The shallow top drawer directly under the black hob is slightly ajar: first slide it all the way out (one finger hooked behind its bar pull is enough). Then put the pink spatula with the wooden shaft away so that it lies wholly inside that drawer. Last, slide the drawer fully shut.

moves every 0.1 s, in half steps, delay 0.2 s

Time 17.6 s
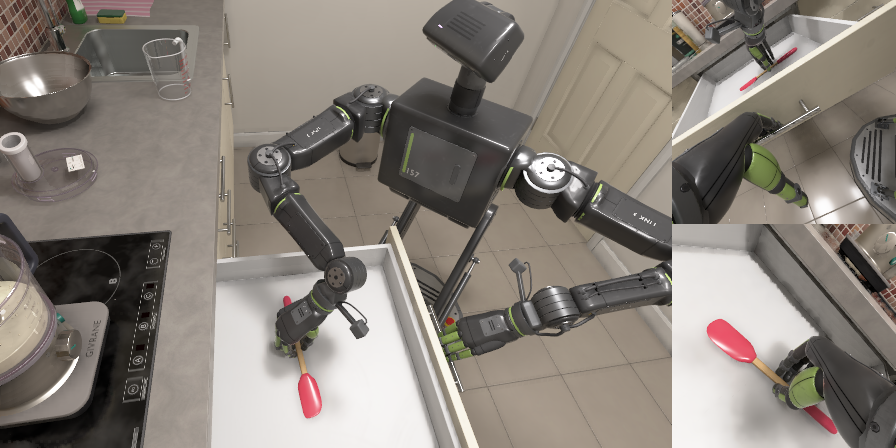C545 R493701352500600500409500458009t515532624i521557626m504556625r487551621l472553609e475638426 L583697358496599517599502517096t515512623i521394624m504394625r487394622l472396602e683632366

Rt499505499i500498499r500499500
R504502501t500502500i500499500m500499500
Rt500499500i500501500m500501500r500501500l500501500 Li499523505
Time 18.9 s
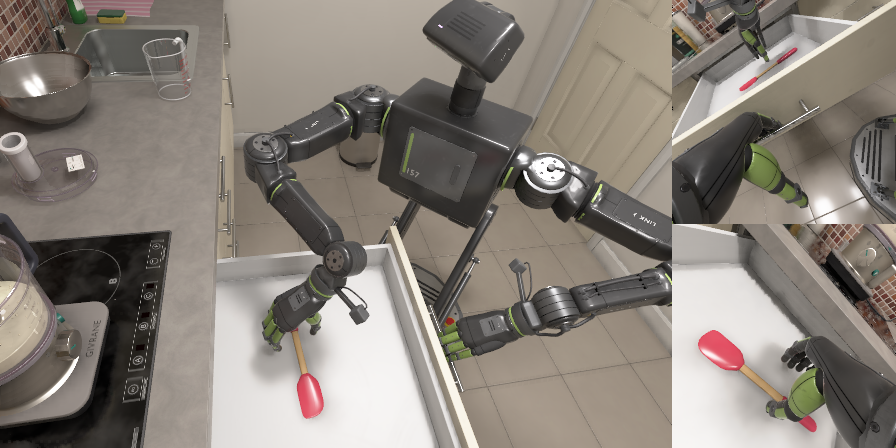C545 R492685354500600500409500458062t515508625i521585626m504584625r487585622l472587609e472629428 L583697358496598517599502517096t515512623i521394624m504394625r487394622l472396602e683632366

R492398530
R480408544
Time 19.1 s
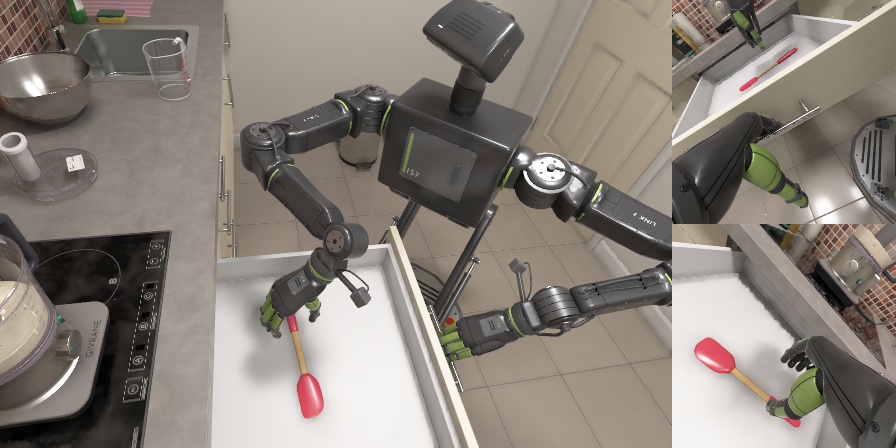C545 R492677355500600500409500458060t515509625i521585626m504585625r487585622l472587609e472626429 L583697358496598517599502517096t515512623i521394624m504394625r487394622l472396602e683632366

R470416557
R458434570e465454571
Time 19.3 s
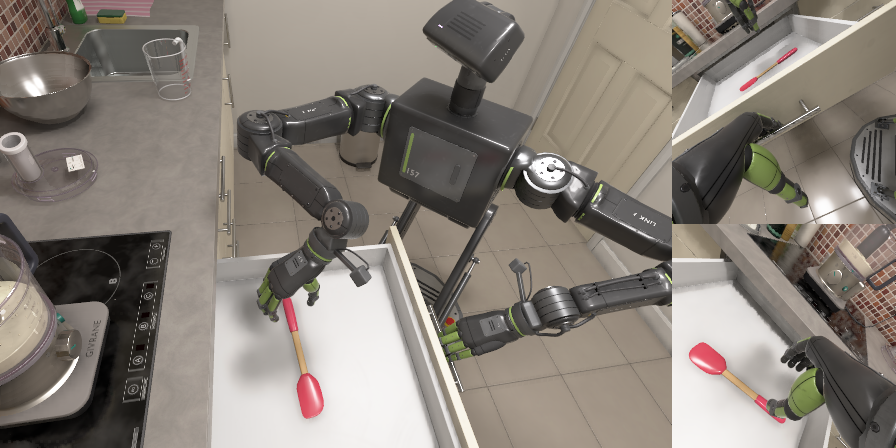C545 R490666359500600500409500458060t515509624i521585626m504585625r487585622l472587609e470621432 L583697358496598517599502517096t515512623i521394624m504394625r487394622l472396602e683632366

R452452578 L513506504
R445468582 L506498503
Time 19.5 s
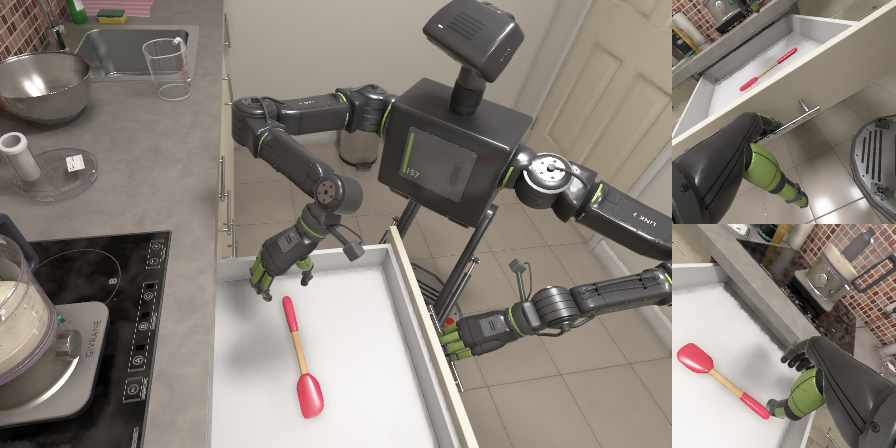C545 R486658365500600500409500458060t515509624i521585626m504585625r487585622l472587609e467616437 L583697358496598517599502517096t515512623i521394624m504394625r487394622l472396602e683632366

R443480584 L501486501
R442484585 L501462501
